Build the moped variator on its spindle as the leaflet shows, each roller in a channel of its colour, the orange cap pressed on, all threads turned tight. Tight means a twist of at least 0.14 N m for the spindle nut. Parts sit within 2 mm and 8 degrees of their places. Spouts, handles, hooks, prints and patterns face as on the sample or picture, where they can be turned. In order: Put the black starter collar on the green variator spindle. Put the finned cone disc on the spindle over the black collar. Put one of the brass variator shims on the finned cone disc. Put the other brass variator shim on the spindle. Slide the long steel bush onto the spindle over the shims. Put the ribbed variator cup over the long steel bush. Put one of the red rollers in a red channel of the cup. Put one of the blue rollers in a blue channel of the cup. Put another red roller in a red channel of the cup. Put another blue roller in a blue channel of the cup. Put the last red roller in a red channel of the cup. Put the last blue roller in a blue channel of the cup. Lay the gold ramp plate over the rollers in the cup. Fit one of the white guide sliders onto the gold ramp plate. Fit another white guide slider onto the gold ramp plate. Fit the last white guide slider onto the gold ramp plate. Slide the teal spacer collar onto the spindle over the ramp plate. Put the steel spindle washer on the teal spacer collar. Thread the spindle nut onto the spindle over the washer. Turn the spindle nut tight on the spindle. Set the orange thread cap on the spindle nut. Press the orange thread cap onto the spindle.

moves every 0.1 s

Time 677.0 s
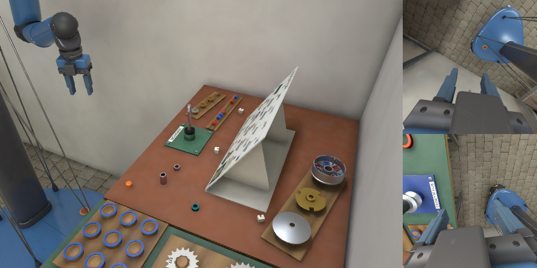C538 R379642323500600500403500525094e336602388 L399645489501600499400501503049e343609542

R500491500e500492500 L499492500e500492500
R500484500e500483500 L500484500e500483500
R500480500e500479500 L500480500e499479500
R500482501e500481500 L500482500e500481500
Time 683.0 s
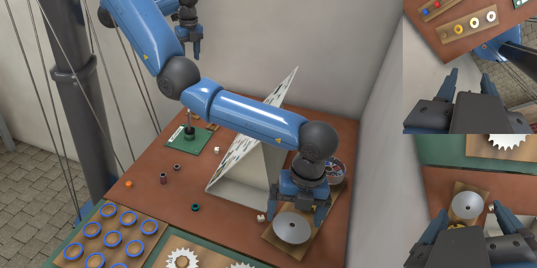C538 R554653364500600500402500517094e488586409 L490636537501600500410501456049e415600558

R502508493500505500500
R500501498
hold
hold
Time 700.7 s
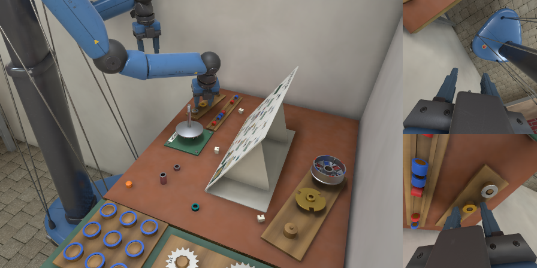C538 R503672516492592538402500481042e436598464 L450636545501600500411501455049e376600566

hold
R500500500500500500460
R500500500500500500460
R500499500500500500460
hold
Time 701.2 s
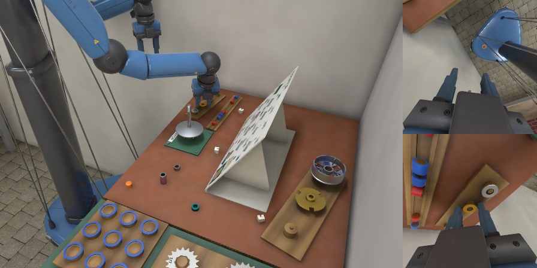C538 R503671516492592538402500481028e436598464 L450636545501600500411501455049e376600566

R499500500500500500466
hold
hold
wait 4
R500492499
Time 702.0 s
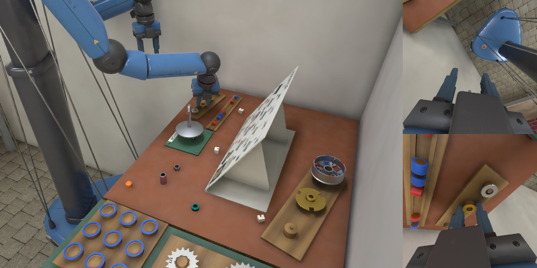C538 R503671516492592538402500481027e436599463 L450636545501600500411501455049e376600566

R500483497
R498474489500501500500
R495469479500502500500
R492468468500502500500
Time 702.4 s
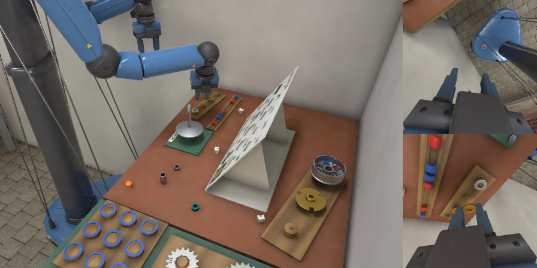C538 R502659509494592538401500483027e431601460 L450636545501600500411501455049e376600566

R491469461500503500500
R491470458500503500500
R491470458500503500500
R490471458500503501500
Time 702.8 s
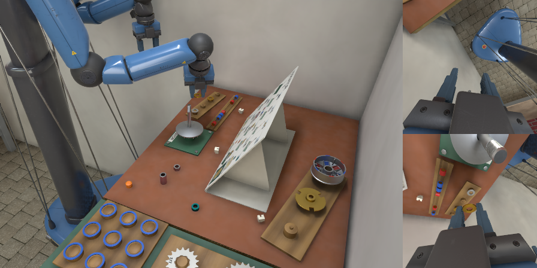C538 R497646491496592539401501488027e423604454 L450636545501600500411501455049e376600566

R490473457500503501500
R490478456500503500500
R490484457500503500500
R491493466500503501500
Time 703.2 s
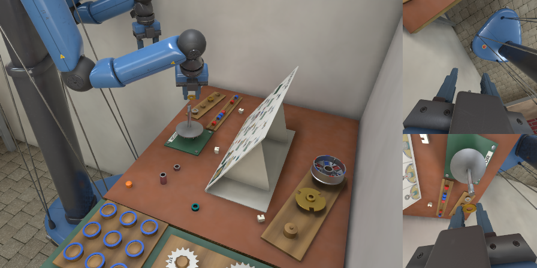C538 R493637472498592539400501493027e417605449 L450636545501600500411501455049e376600566

R494500477
R497502489
hold
hold
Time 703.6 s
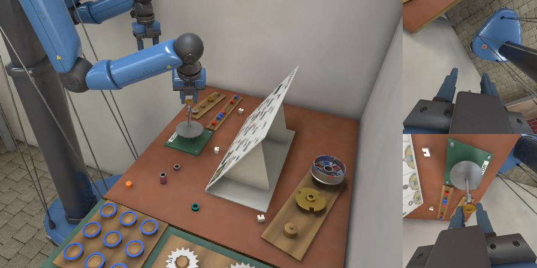C538 R492638468498592539400500494027e416605448 L450636545501600500411501455049e376600566

hold
R500503500
R500506499
R499507499
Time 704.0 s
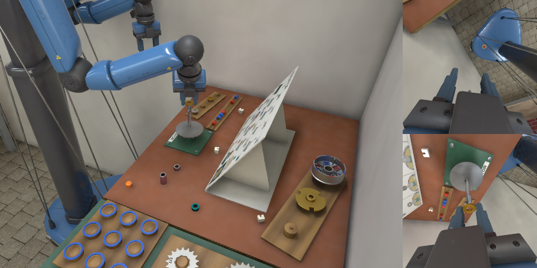C538 R492639468497592539400500494027e416605448 L450636545501600500411501455049e376600566

R500508500
R500511500
R500513500
R500511500
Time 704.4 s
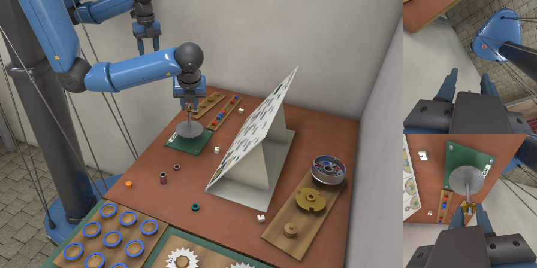C538 R492644468497592539400500494027e415606448 L450636545501600500411501455049e376600566

R500509500
R500507500
R500506500
hold
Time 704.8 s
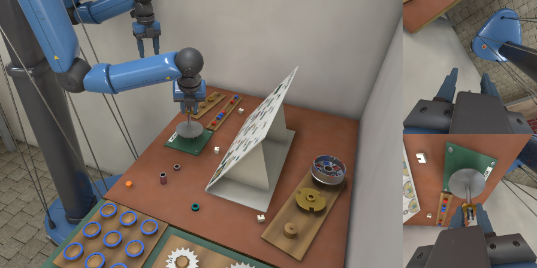C538 R492648468498592539400500494027e414606448 L450636545501600500411501455049e376600566

hold
hold
R500506500
R500513500
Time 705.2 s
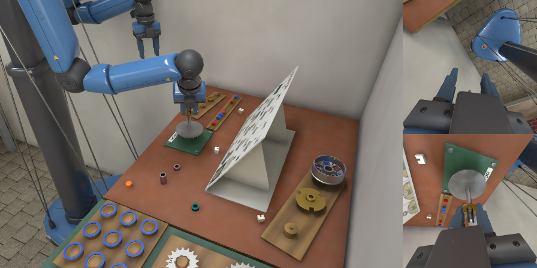C538 R492650468498592539400500494027e414606448 L450636545502600500411501455049e376600566

R500519500
R500524500
R500521500
R500515500
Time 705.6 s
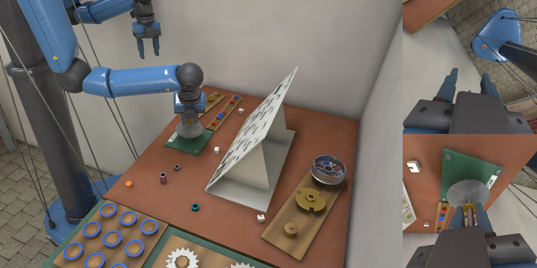C538 R492659468497592539400500494027e413606448 L450636545501600500411501455049e376600566

R500510500
R500506500
R500503500
hold
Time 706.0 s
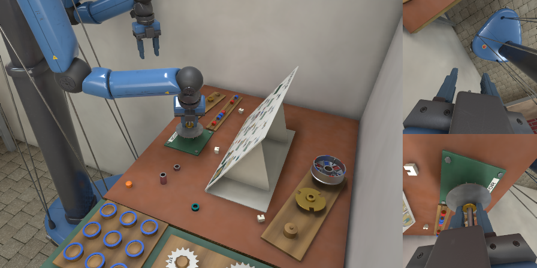C538 R492661468498592539400500494027e413606449 L450636545502600500411501455049e376600566

hold
R500501500500500500513
hold
hold
hold
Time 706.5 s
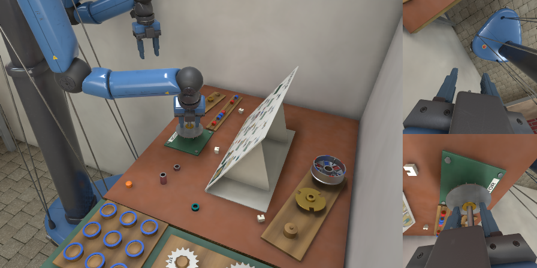C538 R492661468498592539400500494040e413606448 L450636545501600500411501455049e376600566

hold
hold
R500495500
R500487500
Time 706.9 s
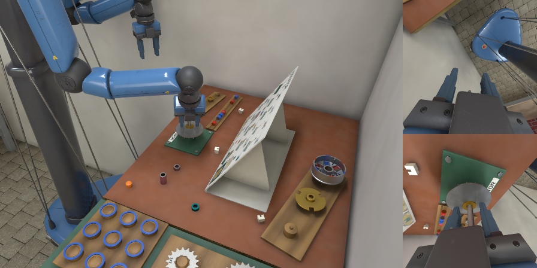C538 R492660468498592539400500494040e413606448 L450636545501600500411501455049e376600566

R500475500500500499500
R500462500
R501454503500500499500
R503453508500500498500
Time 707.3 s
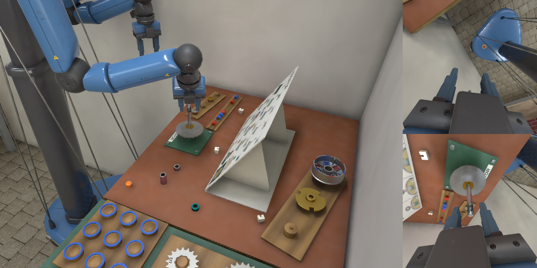C538 R492642469500592539400502494040e414606449 L450636545501600500411501455049e376600566

R506467520499498499503
R511488536499496501500
R514503547500495501500
R515508550500495500500
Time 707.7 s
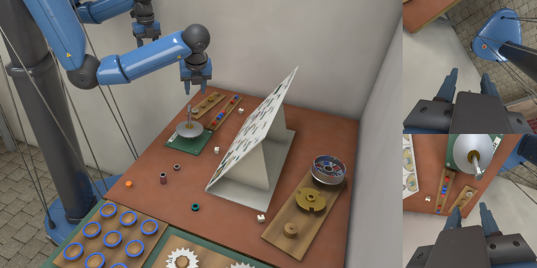C538 R497638485497593538401502488043e421604451 L450636545501600500411501455049e376600566

R515509549500495500500
R515510549501495501500
R514513547501495501500
R514519545500495500500
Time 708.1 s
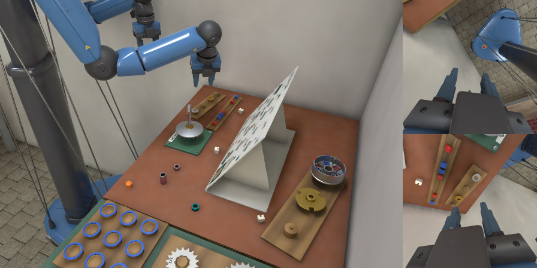C538 R504643507493592538402501480043e431601458 L450636545502600500411501455049e376600566

R513527541500495500500
R512534536501495500500
R511539531501495500500
R510541526501495500500
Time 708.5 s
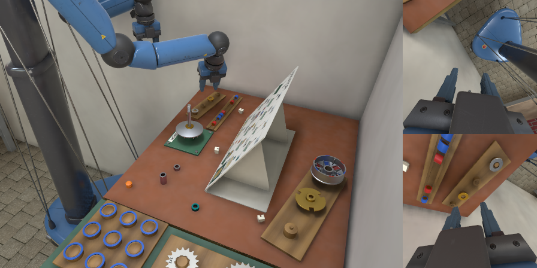C538 R509659522489592537404500472043e441595467 L450636545502600500411501455049e376600566

R508536520500496500500
R505526513500497500500
R502515507
hold
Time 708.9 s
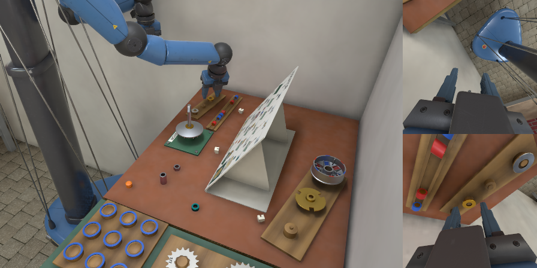C538 R511669528487592537405499468043e450589472 L451636545501600500411501455049e376600566

R500500500
hold
hold
R500503500
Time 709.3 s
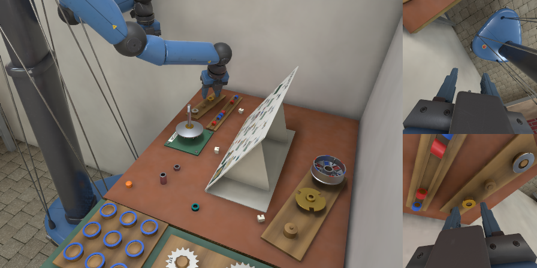C538 R510669527488592537405500469043e449589472 L450636545502600500411501455049e376600566

R500506500
R500506500
R500505499
R500503499
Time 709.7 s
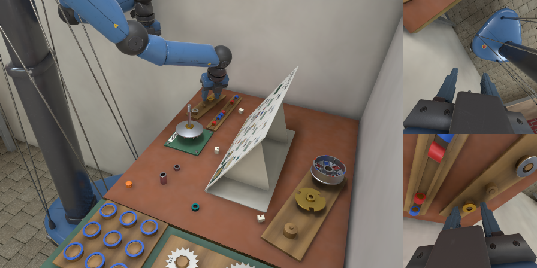C538 R510671527488592537405500469043e450588473 L450636545501600500411501455049e376600566

hold
hold
R500500500500500500460
R500500500500500500460
R500499500500500500460
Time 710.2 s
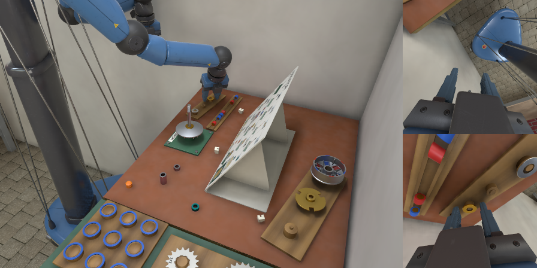C538 R511671527488592537405500469034e451588473 L450636545501600500411501455049e376600566

R500499500500500500460
hold
hold
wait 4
R499492500
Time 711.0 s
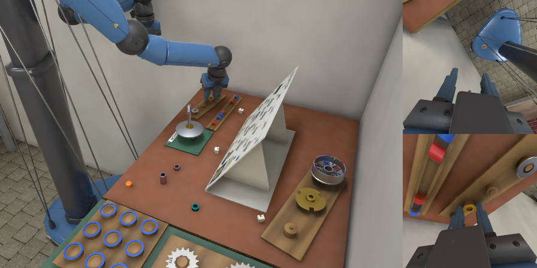C538 R511671527488592537405500469027e451588473 L450636545501600500411501455049e376600566

R499483498
R496477488500501500500
R492473477500503500500
R488473466500504500500
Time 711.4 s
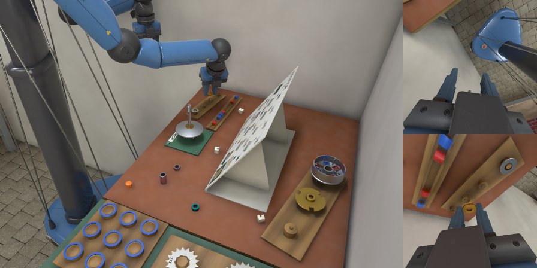C538 R509662522489592537404500471027e443594468 L451636545501600500411501455049e376600566

R486475458500505500500
R486477455500505500500
R486477455500505501500
R486477456500506501500
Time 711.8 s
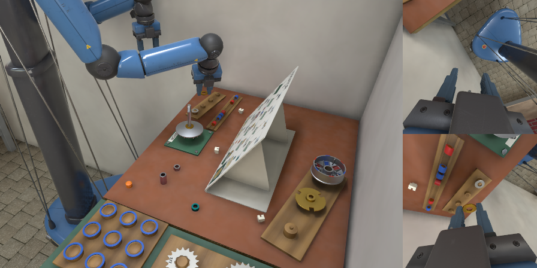C538 R503651503492592538402501479027e431601458 L450636545501600500411501455049e376600566

R485477456499506501500
R485477456499505500500
R486478456500505500500
R486482455500506501500
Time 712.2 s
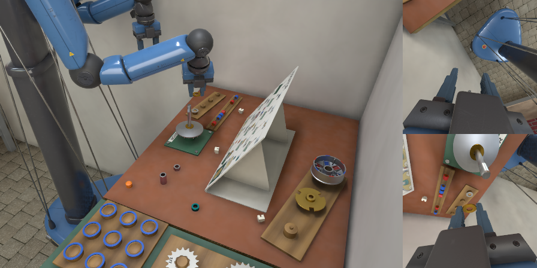C538 R496640484496592539401501487027e421604451 L450636545501600500411501455049e376600566

R486486456500505501500
R490494467500504501500
R494502479
R497503490500501500500
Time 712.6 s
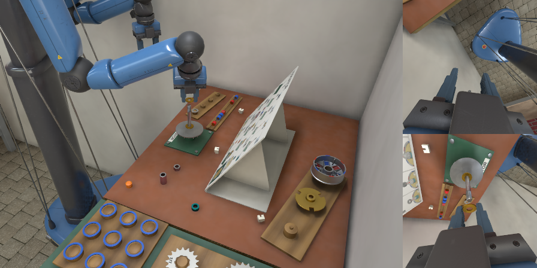C538 R492637469497592539400500493027e416605449 L450636545502600500411501455049e376600566

R499501497
hold
hold
R500503500
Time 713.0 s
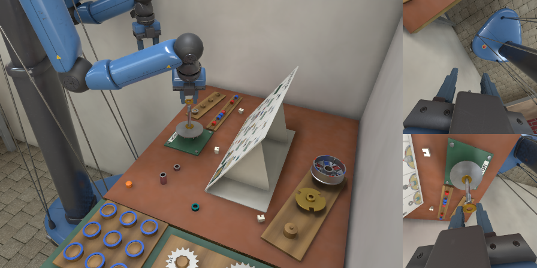C538 R492638468498592539400500494027e416605448 L450636545501600500411501455049e376600566

R500506500
R500507500
R500507500
R500510500
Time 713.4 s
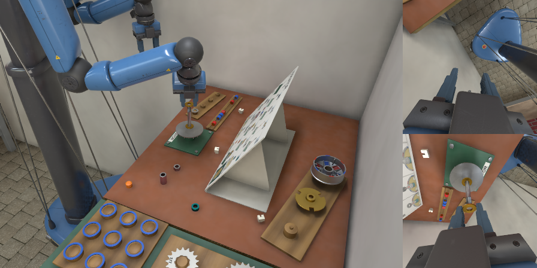C538 R492641468498592539400500494027e415605448 L450636545501600500411501455049e376600566

R500513500
R500512500
R500509500
R500507500
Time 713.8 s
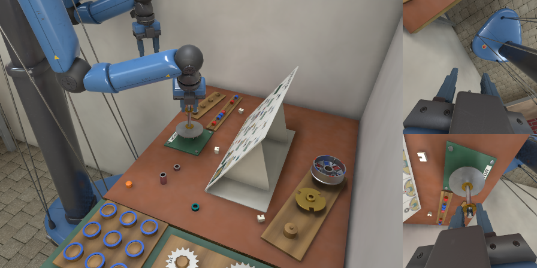C538 R492646468498592539400500494027e414606448 L450636545501600500411501455049e376600566

R500506500
hold
R500503500
hold
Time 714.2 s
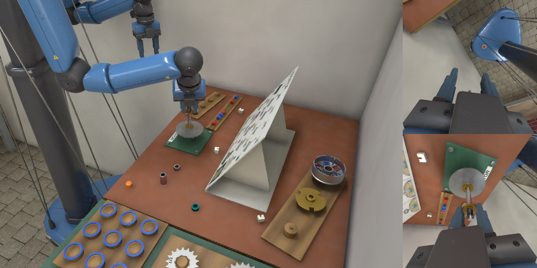C538 R492647468498592539400501494027e414606448 L450636545502600500411501455049e376600566

hold
R502502500
hold
R500499502
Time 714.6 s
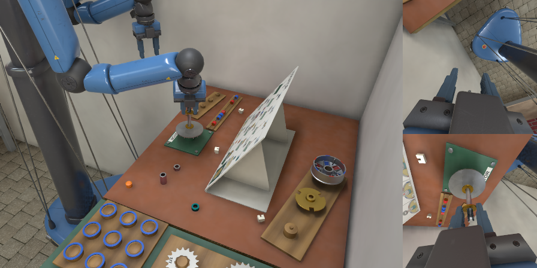C538 R492648468497592539400500494027e414606448 L450636545501600500411501455049e376600566

R498498502
R499499500
R500500498
R501499500
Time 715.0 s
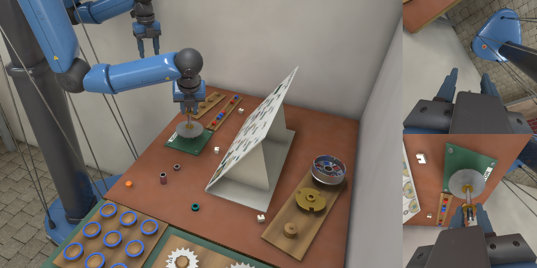C538 R492648468498592540400500494027e414606448 L451636545501600500411501455049e376600566

R502499502499500500500
R501501501
R500501501
R500501500
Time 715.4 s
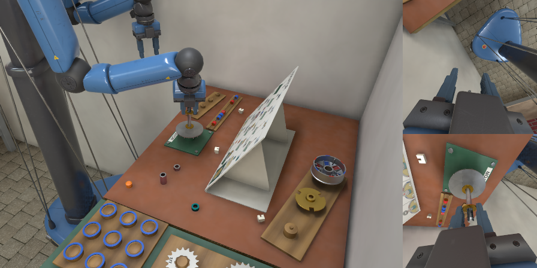C538 R492648468498592539400500494027e414606449 L450636545502600500411501455049e376600566

hold
hold
hold
R500505500
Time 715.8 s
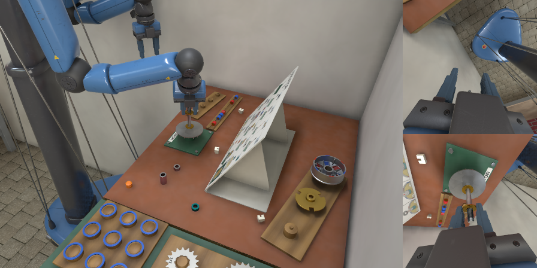C538 R492648468498592539400500494027e414606449 L450636545501600500411501455049e376600566

R500512500
R500519500
R500522500
R500519500
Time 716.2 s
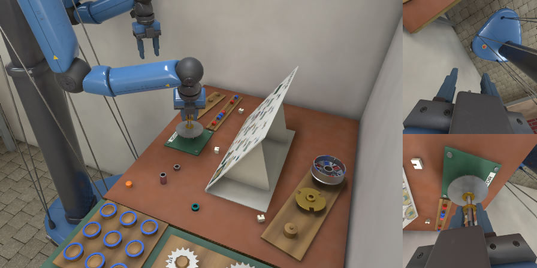C538 R492656468498592539400500494027e413606449 L450636545501600500411501455049e376600566

R500514500
R500509500
R500505500
R500502500
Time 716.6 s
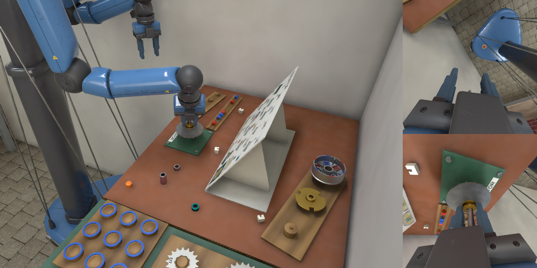C538 R492660468498592539400500494027e413606449 L450636545502600500411501455049e376600566

R500501500
hold
hold
R500500500500500500513
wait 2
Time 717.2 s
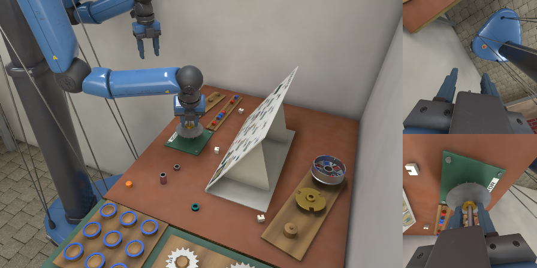C538 R492660468498592539400500494039e413606449 L450636545501600500411501455049e376600566

hold
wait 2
R500498497
R501494491
R501489480
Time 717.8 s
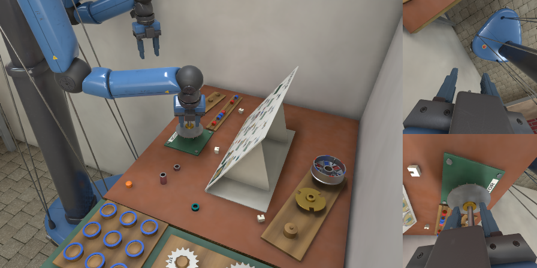C538 R492659466498592539400500494040e413606448 L450636545501600500411501455049e376600566

R501483469
R497484461497498499496
R490491457493494497500
R483499456490490496500
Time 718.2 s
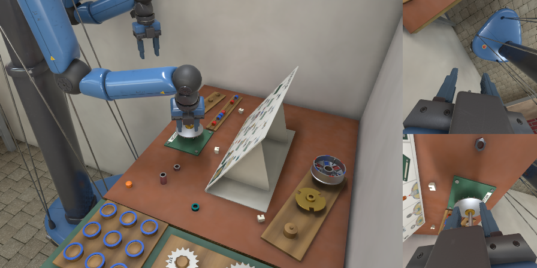C538 R490653450499594534401502490039e413606447 L451636545501600500411501455049e376600566

R480503457488489496500
R479505459487488497500
R478506459487488497500
R479505459487488497500
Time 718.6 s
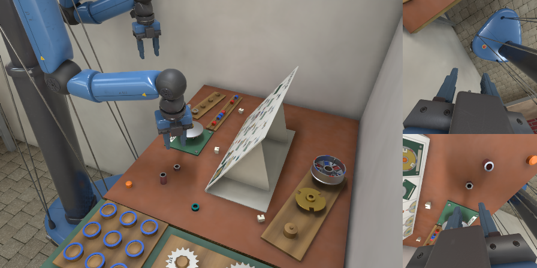C538 R481655431500599517404504472036e406606447 L450636545501600500411501455049e376600566

R479505459487488498500
R482504465489490499500
R488503475492493500500
R493502487495496500500
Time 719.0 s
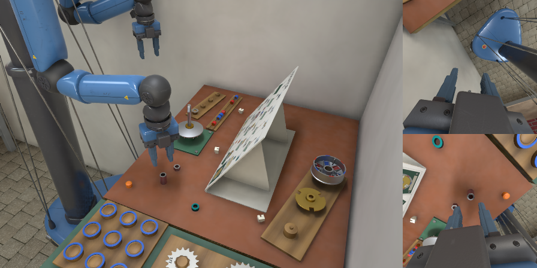C538 R473657417500600502409501458036e401606449 L450636545502600500411501455049e376600566

R497501495498498500500
hold
hold
hold
hold
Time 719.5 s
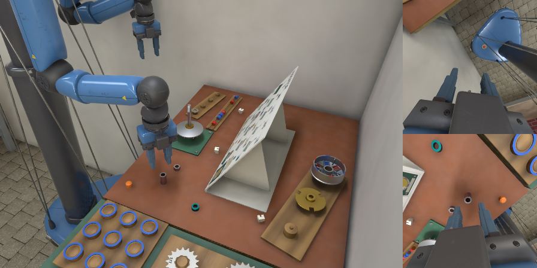C538 R473657415500600500410500456036e401606449 L450636545501600500411501455049e376600566

hold
R501500500
hold
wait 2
R501505500
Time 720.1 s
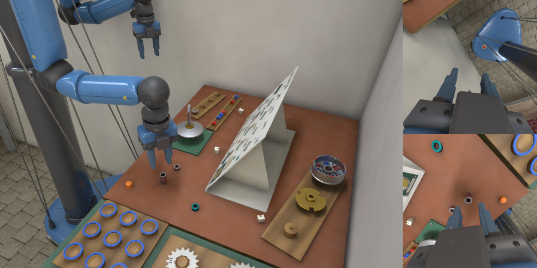C538 R473657415500600500410500456036e401606449 L450636545501600500411501455049e376600566

R502512500
R502519500
R503522500
R502519500
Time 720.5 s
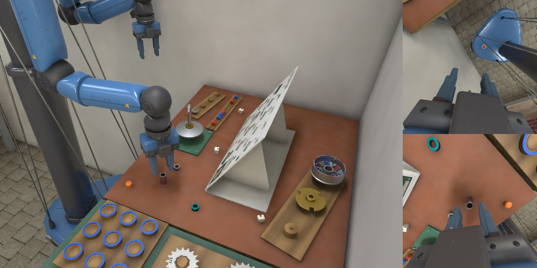C538 R474665415500600500410500456036e401607449 L450636545502600500411501455049e376600566

R501515500
R500513500
R499513500
R499512500
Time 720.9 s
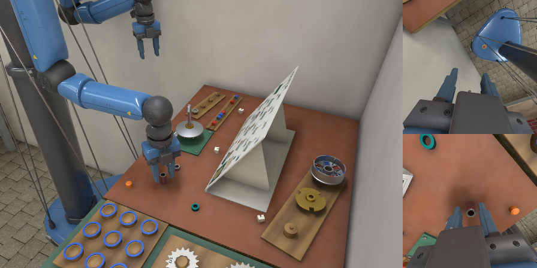C538 R474671415500600500410500456036e402606449 L450636545501600500411501455049e376600566

R500510500
R500505500
hold
hold
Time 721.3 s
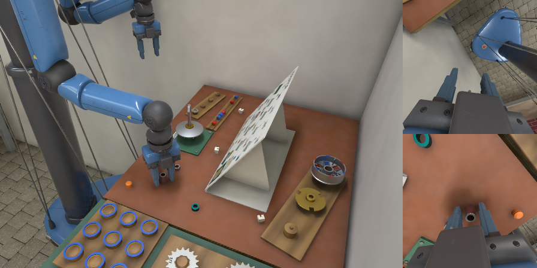C538 R474674415500600500410500456036e402606449 L450636545501600500411501455049e376600566

R500499500500500500464
hold
hold
R500500500
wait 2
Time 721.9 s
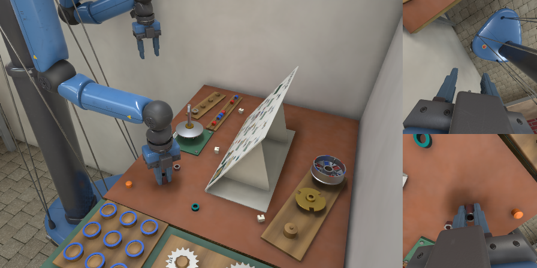C538 R474674415500600500410500456018e402606449 L450636545501600500411501455049e376600566

hold
hold
R500493500
R501484502500499500500
R503476509500496500500
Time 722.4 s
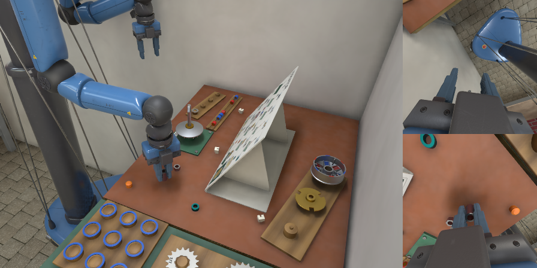C538 R475669416500600500411500455018e402607449 L450636545501600500411501455049e376600566

R506471518500492499500
R509470528500488499500
R512470535500484499500
R514471539500483498500
